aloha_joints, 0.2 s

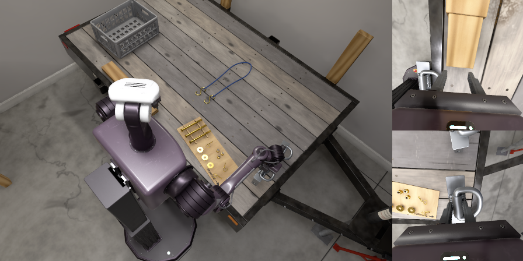R joints 20 3 -2 75 39 -96 -45, 542 -281 937, 0 0 -100, 13 -99 1, 24. L joints 0 9 37 73 -32 -77 85, 381 467 817, 0 1 -100, 100 1 0, 50. Torso joints 911. Base. Camera -93 -363 2246, 35 33 -88, 73 -68 4
[0.006, 0.160, 0.643, 1.282, -0.562, -1.337, 1.480, 0.46, 0.348, 0.054, -0.042, 1.308, 0.683, -1.667, -0.793, 0.22, 0.911, 0.000, 0.000, 0.000]

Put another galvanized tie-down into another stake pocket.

[0.005, 0.159, 0.644, 1.281, -0.563, -1.335, 1.480, 0.46, 0.261, 0.092, -0.110, 1.486, 0.617, -1.760, -0.887, 0.00, 0.911, 0.000, 0.000, 0.000]
